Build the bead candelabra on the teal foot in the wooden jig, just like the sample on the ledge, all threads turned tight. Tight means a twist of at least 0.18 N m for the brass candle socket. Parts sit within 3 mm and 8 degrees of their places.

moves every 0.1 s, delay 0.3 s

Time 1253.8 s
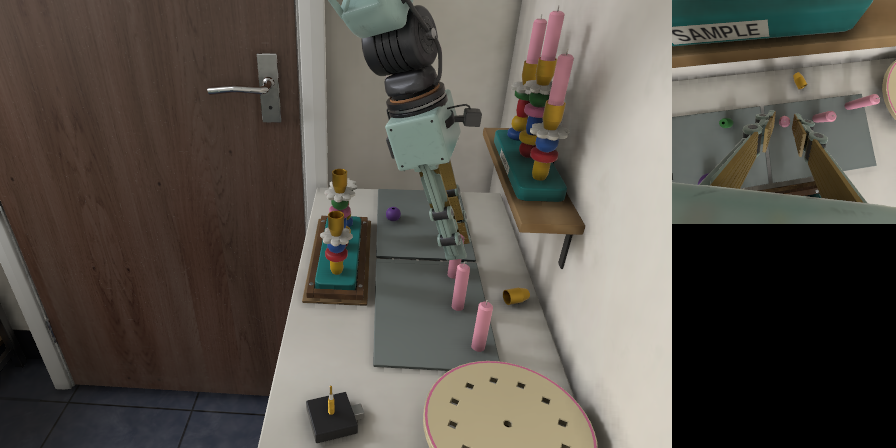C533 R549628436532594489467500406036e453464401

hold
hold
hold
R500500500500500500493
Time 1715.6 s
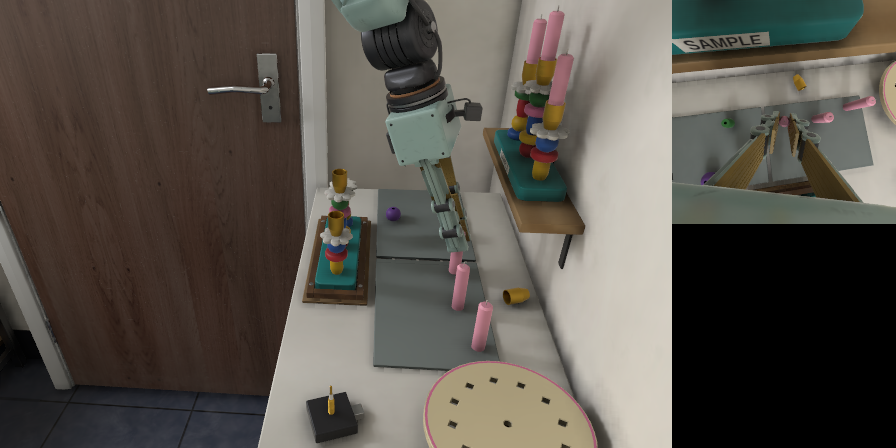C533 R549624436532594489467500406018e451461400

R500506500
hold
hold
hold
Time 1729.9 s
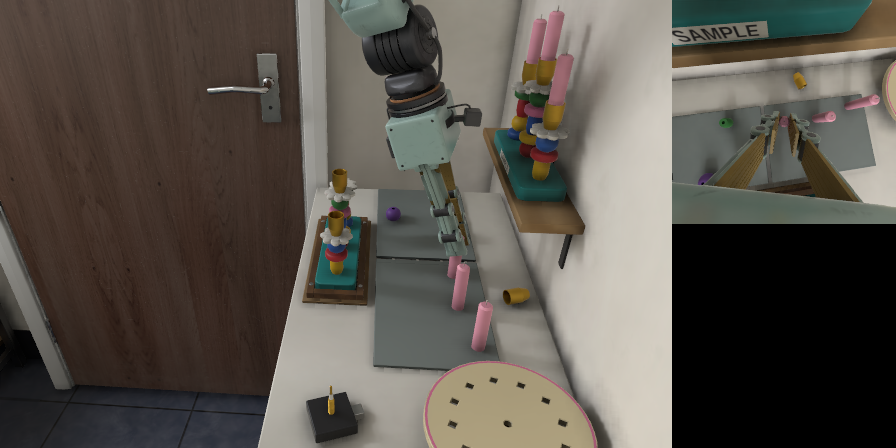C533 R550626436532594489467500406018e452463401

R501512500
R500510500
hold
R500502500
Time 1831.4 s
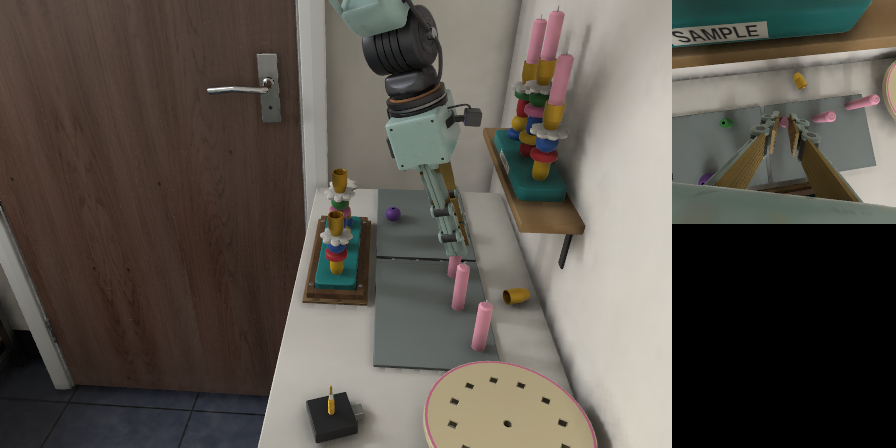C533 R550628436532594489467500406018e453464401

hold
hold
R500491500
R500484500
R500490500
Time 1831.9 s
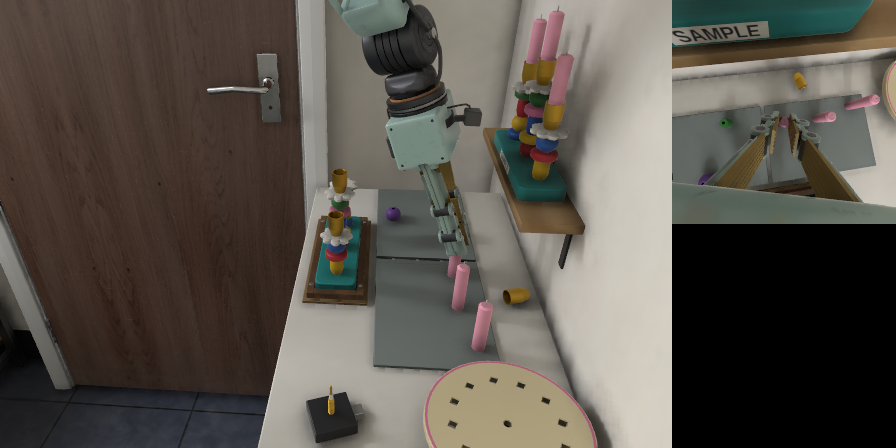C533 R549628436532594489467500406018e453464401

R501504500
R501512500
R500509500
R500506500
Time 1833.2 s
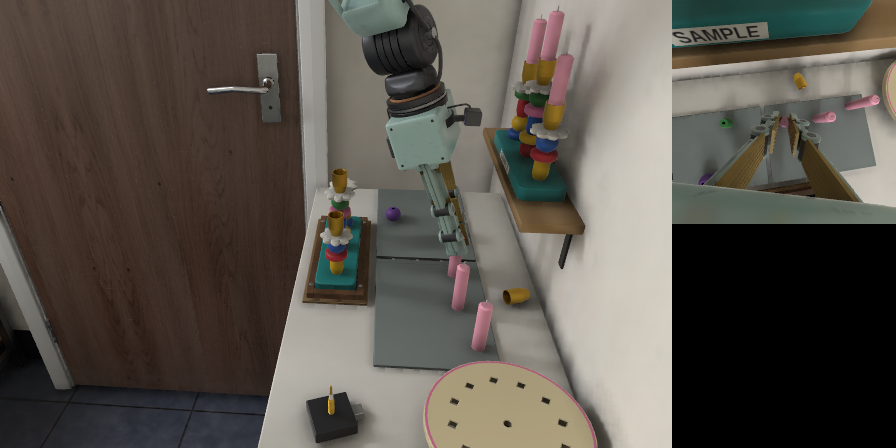C533 R550628436532594489467500406030e453464401

hold
hold
R500483500
R500468500500500500506
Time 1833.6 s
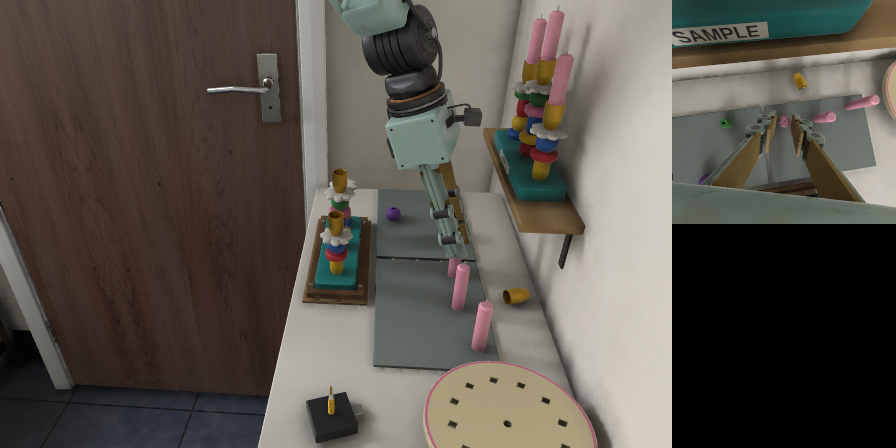C533 R550628436532594489467500406030e453464401

R499467500
R500481500
R500493500
hold
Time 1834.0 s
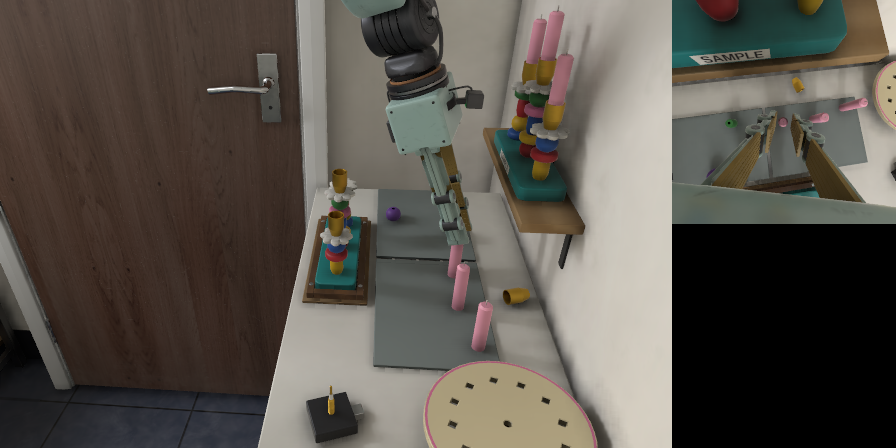C533 R549618436533594489467501406035e449457399

hold
hold
hold
hold
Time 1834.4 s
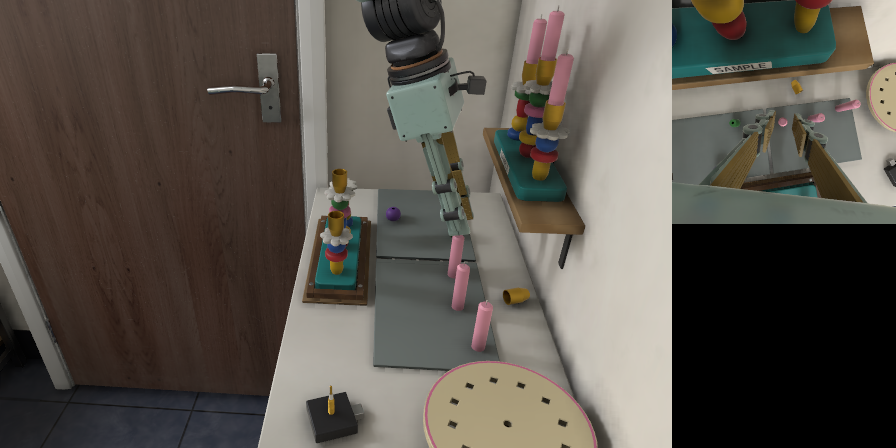C533 R549616436532594489467500406036e449456399

R500515500
R500530500
R501533500
R500523500
R500510501
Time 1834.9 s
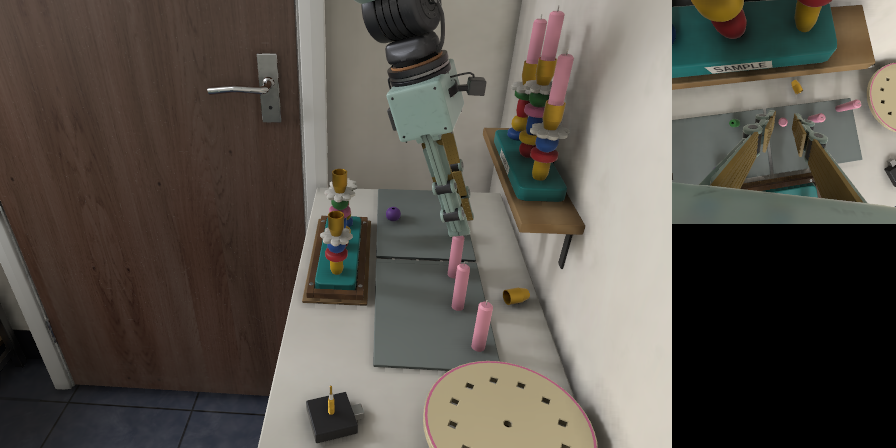C533 R549620436532594489467500406036e451460400

hold
hold
R499499499500500500478
hold
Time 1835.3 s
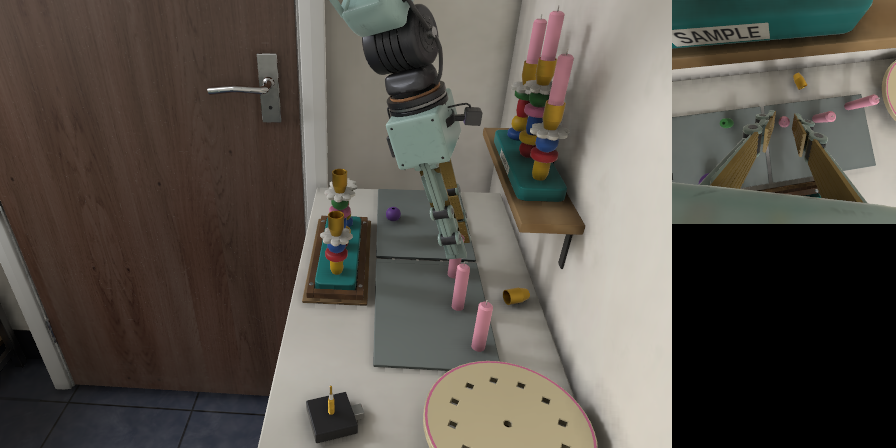C533 R550628436532594488467500406036e453464402

R500500500
hold
hold
hold
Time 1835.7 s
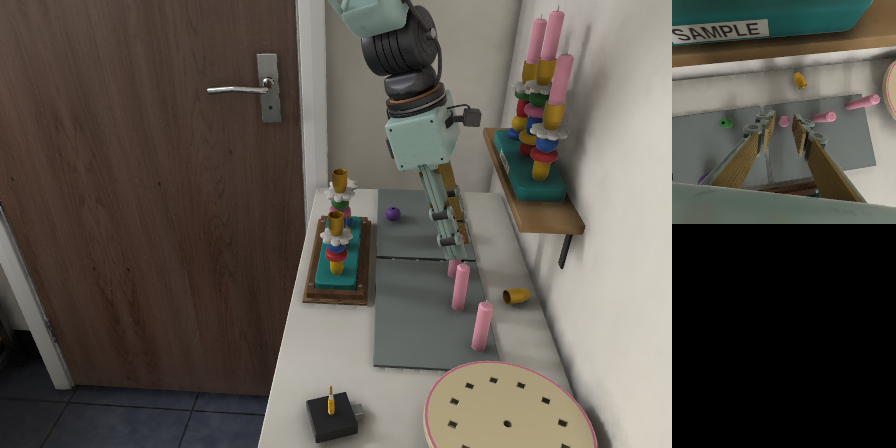C533 R549628436532594489467500406024e453464401

R500500500500500500493
R500500500500500500504
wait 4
R500491500
R500484500
R499490500
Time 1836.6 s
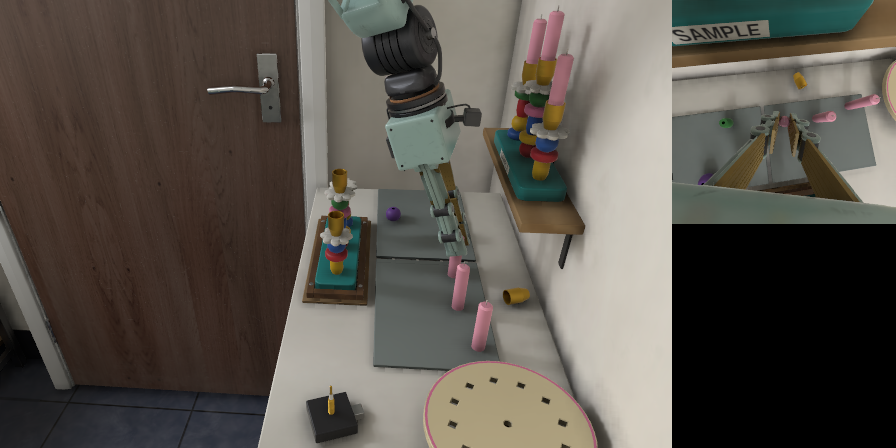C533 R549628436532594488467500406018e453464401

R500504500
R501512499500500500500
R501510500
R500506500
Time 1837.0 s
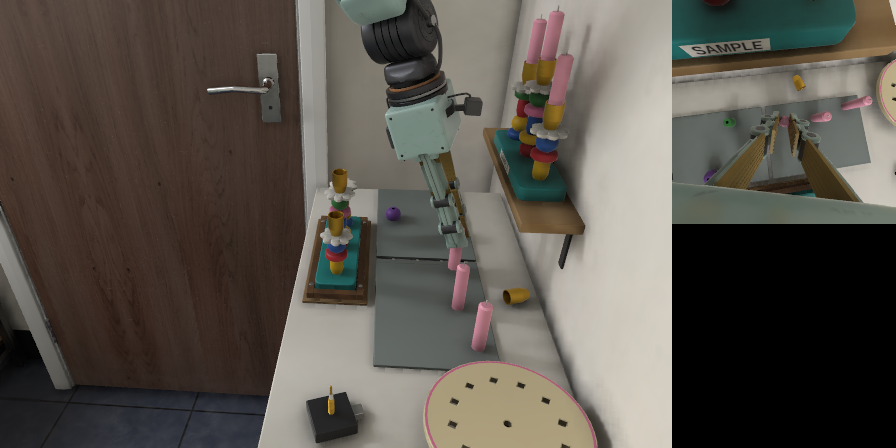C533 R549626436532594488467500406018e452462401

hold
hold
hold
R500501500500500500511
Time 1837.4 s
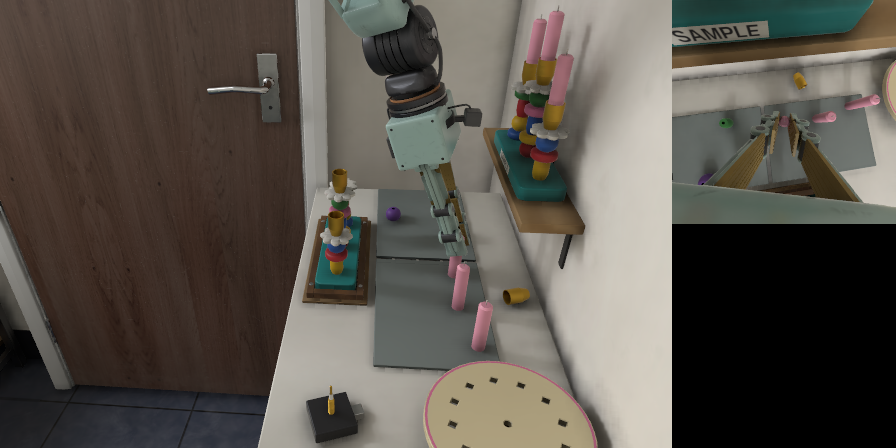C533 R549628436532594489467500406018e453464401

hold
hold
hold
hold
hold
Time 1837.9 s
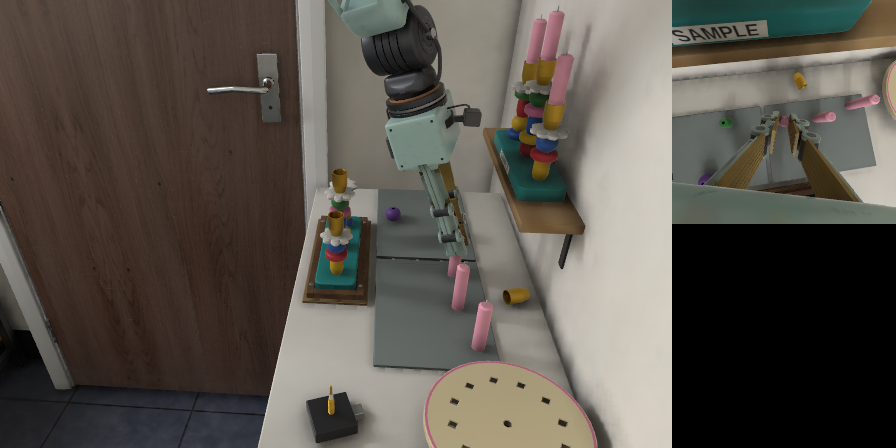C533 R549628436532594489467500406028e453464401

hold
hold
hold
hold
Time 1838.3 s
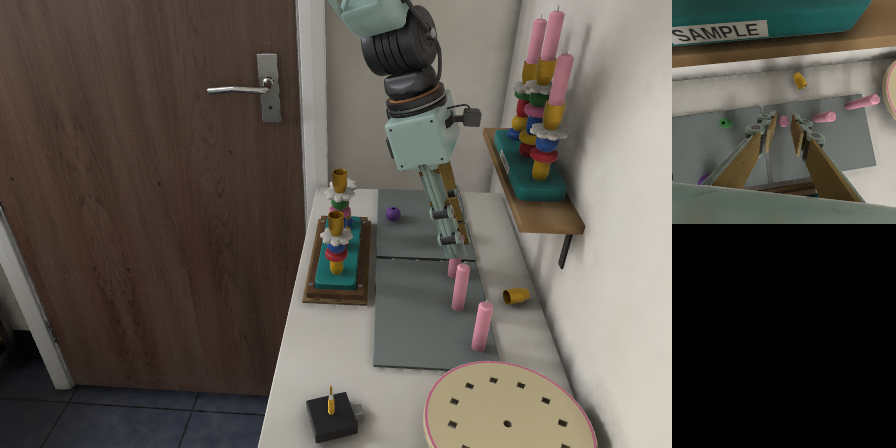C533 R549628436532594489467500406030e453464401

hold
hold
hold
hold
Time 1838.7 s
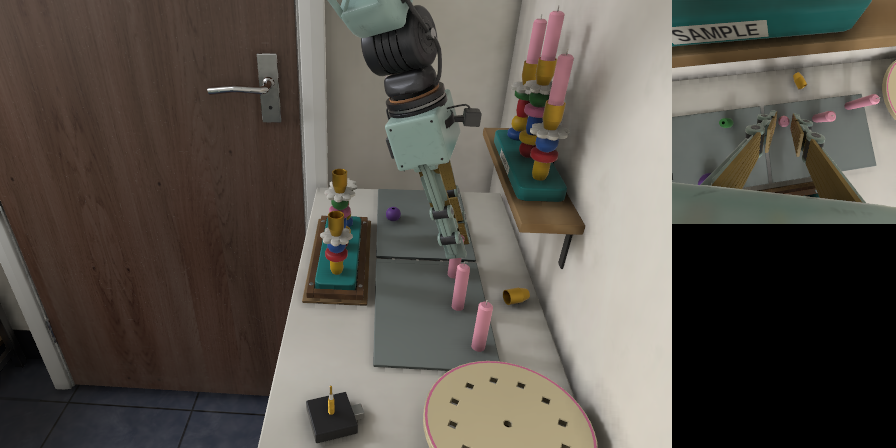C533 R549628436532594489467500406030e453464401

R500483500
R500468500500500500506
R499466500
R501480500
R501493500
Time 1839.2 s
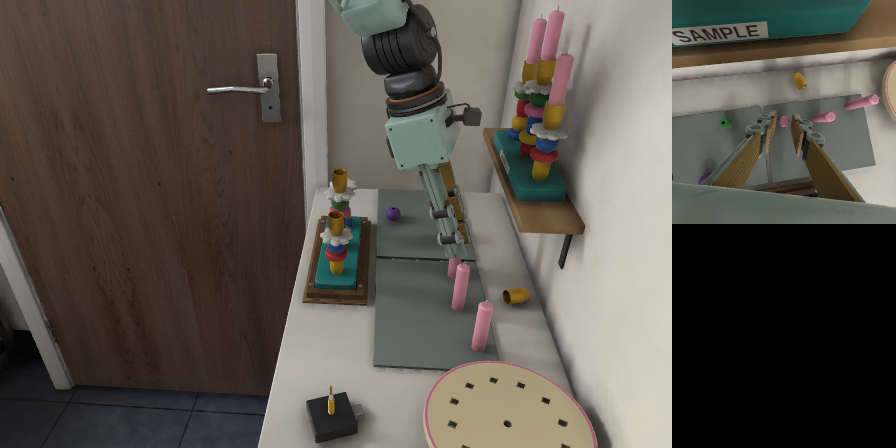C533 R549621436533594489467500406030e450459400

hold
hold
hold
hold
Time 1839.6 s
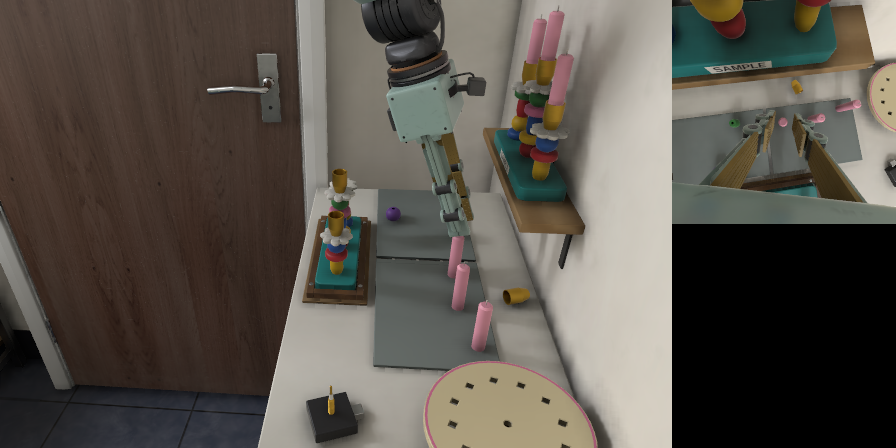C533 R549616436532594489467500406036e449456399

hold
R500515500
R500530500
R501533500
R500522500
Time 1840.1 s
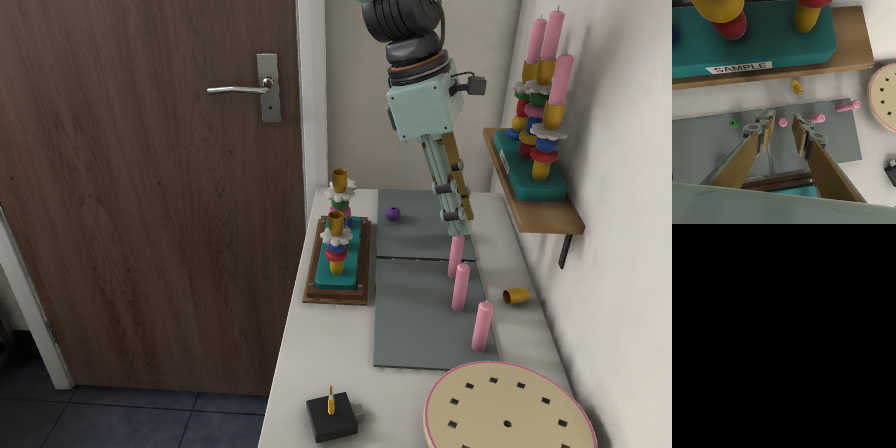C533 R550616436532594489467500406036e450458399

R500509501
hold
hold
R499500500500500500478
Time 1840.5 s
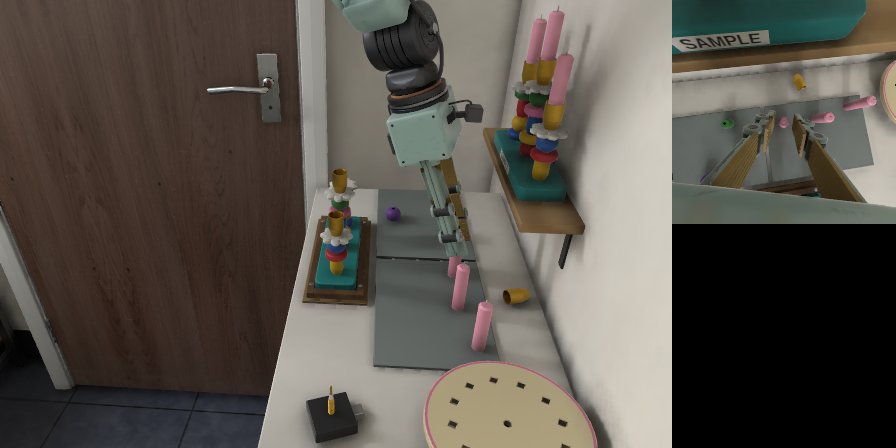C533 R550627436532594489467500406036e453464401

hold
hold
hold
hold
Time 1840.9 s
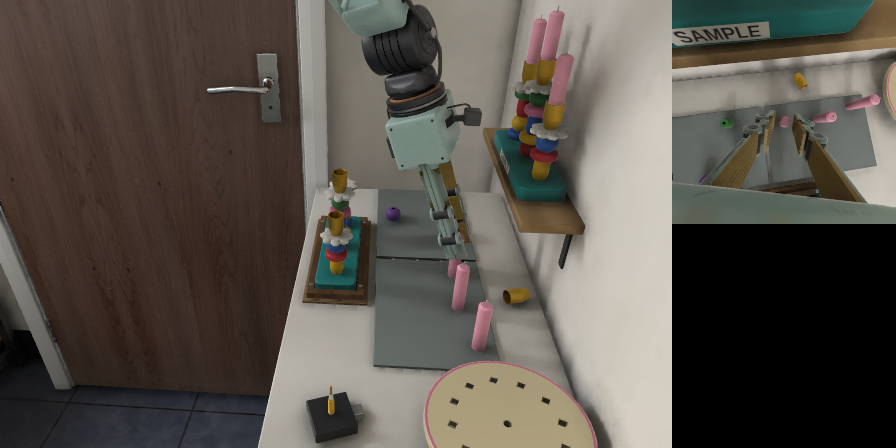C533 R550628436532594489467500406036e453464402

hold
hold
R500500500500500500493
R500500500500500500504
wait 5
